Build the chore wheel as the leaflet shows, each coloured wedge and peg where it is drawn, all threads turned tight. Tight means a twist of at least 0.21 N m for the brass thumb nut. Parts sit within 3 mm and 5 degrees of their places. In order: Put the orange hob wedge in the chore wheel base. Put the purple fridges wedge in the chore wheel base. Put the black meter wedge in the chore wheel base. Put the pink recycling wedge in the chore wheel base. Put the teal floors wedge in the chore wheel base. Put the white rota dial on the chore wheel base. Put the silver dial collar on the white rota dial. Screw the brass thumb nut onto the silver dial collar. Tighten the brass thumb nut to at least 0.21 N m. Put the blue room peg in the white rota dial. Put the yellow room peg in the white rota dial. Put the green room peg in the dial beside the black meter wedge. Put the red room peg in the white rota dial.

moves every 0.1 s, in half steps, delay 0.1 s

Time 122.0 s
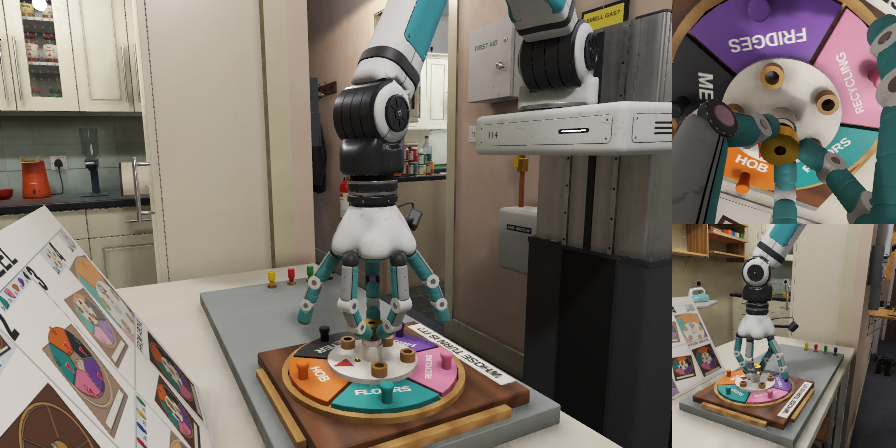C509 R512550382500600500486500401021t500481645i589471645m510514645r489517645l411472645e557407426

R500500500500600500500t499526482
R498500502500598500500t499526482
R498500502500598500500t499526482m492488492
R498500502498600500500t499526482r513471478
R498500502498600500500t499526482
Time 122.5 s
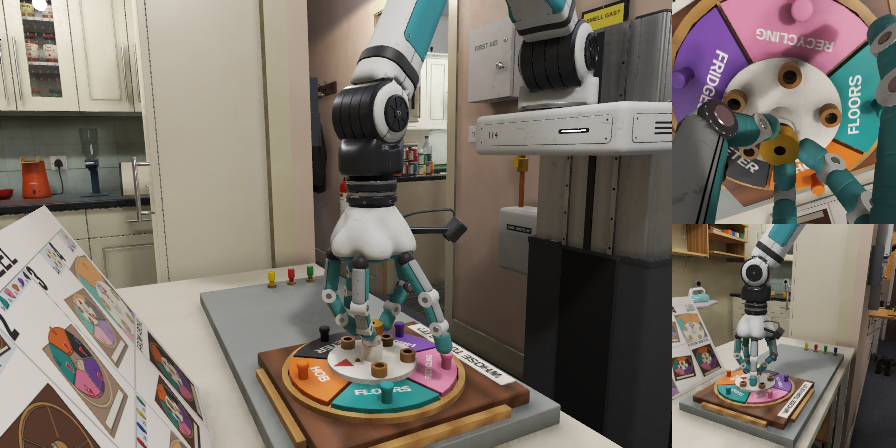C509 R512550381500600500412500453021t500481645i589471645m510514645r489516645l411472645e557407426

R498500504500600500500t499526482
R500500504500598498500t499526482
R500500504500598500500t499526482
R500500506500598500500t499527481
R500500506500598500500t499526482m492489492
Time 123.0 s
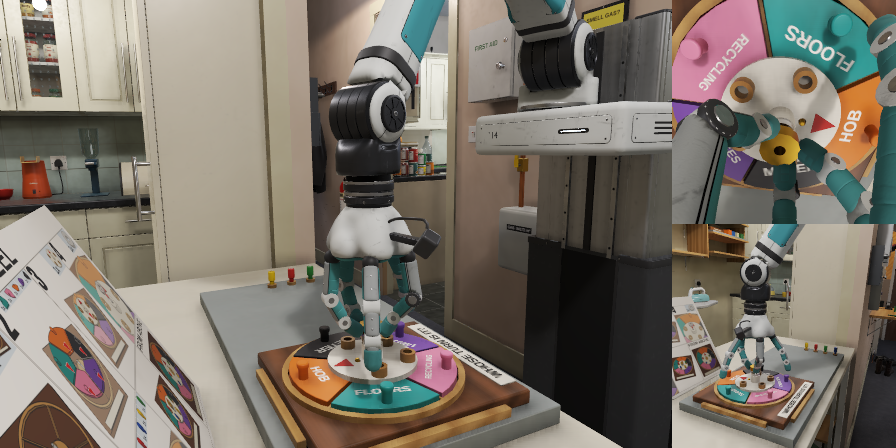C509 R511550381500600500410500544021t500481645i589471645m510514645r489516645l411472645e557408426

R500500506500598500500t499526482
R502500506498598500500t499526482
R502500506498598500500t499526482m492489493
R502500506500598500500t499526482r513470478
R504500506500598500500t499526482
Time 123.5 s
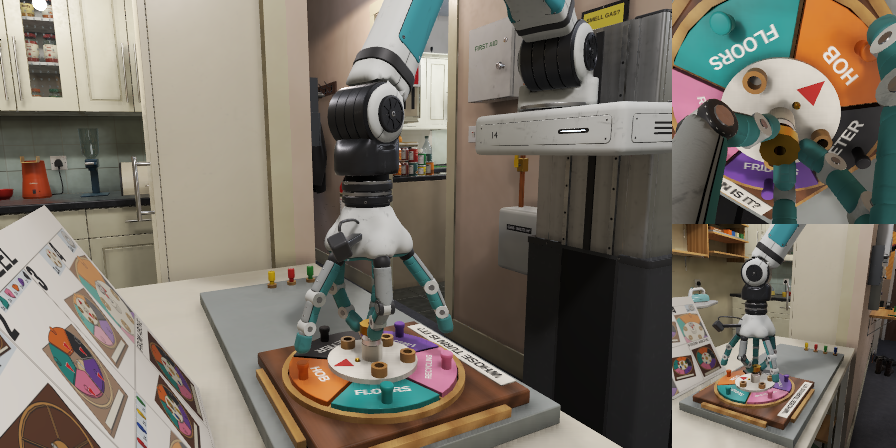C509 R511550382500600500483500598021t500481645i589471645m510514645r489516645l411472645e556407427

R504500504500592500500t499526482
R504500504500580500500t499526482
R504500504500554500500t499526482
R502500502500524500500t499526482
R502500502t499526482r513470477
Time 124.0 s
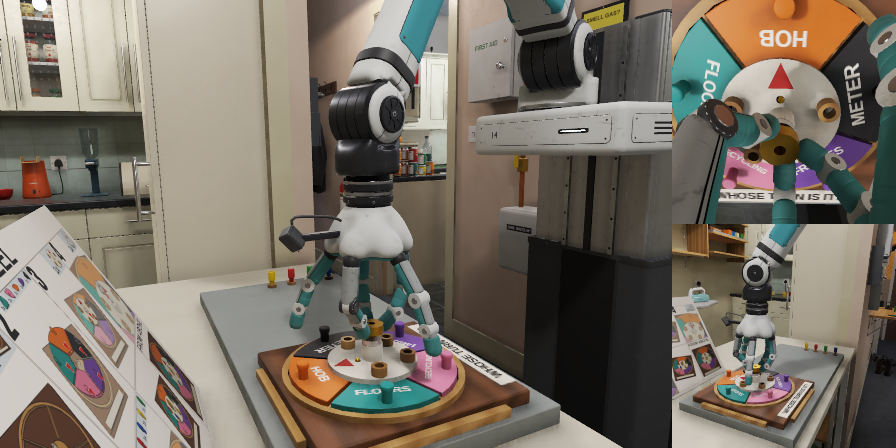C509 R511550383500600500550500587021t500481645i589471645m510514645r489516645l411472645e557407427

Rt499526482
Rt499526482m493490493
R504500502t499514492m496495497r508484490
R506498500500494500500t500499500m500499500r500499500
R506496498500492500500m500501500r499500500
R504496498500492500500m500501500r499501500
R504498500498488500500t500500499
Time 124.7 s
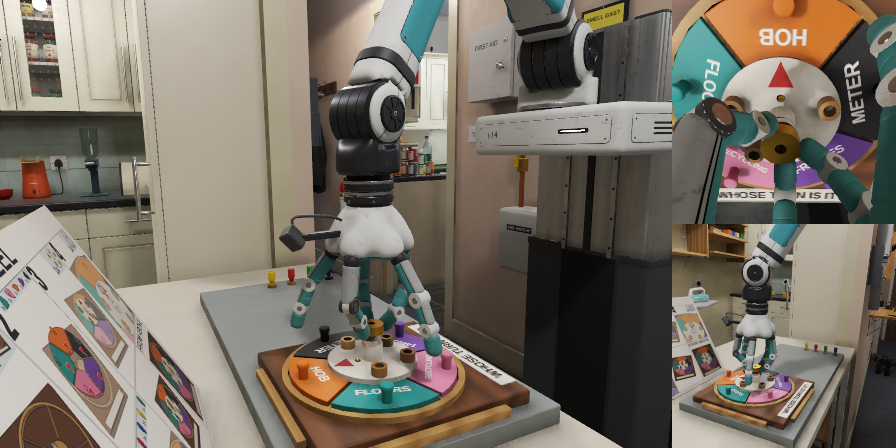C509 R512550383500600500549500587025t500479645i589471645m512515646r489517646l411472645e557407427

R502498500498482500500m500500499
R502496502500470500500t500498499m500501499r498502500
R502498502500450500500m500501499
R500498502500430500500r499501500
R500498502500412500500m500500499
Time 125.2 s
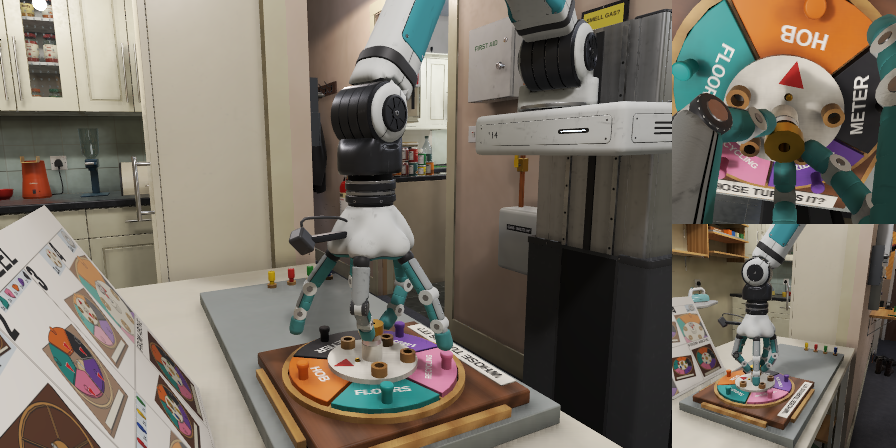C509 R512550382500600500525500597030t500477644i589471645m512518646r487519646l411472645e557407426

R500496502500402500500t500501500
R500498502498398500500
R500498502498398500500m500499500
R502498502500398500500t500501500
R502498502500398500500
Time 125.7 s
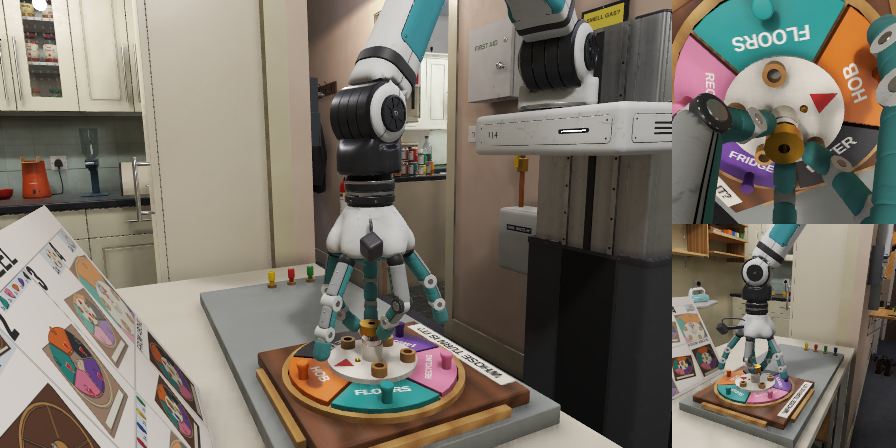C509 R512550382500600500438500579030t500477644i589471645m512518645r487519646l411472645e557407426

R500498502500398500500
R500498504500398500500
R502498504500398500500
R502498502498398500500m500498500
R502498502498398500500
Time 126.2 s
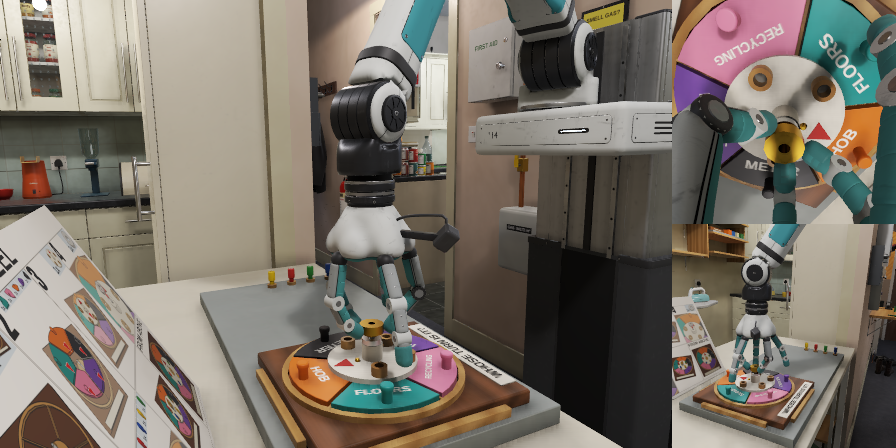C509 R512550382500600500400500493029t500478644i589471645m513518645r487519646l411472645e557407426

R500498502500398500500m500499500
R500498502500398500500
R502498504500398500500
R502496504500398502500
R500496502500398502500t500500501i503499499m500501500l497499499
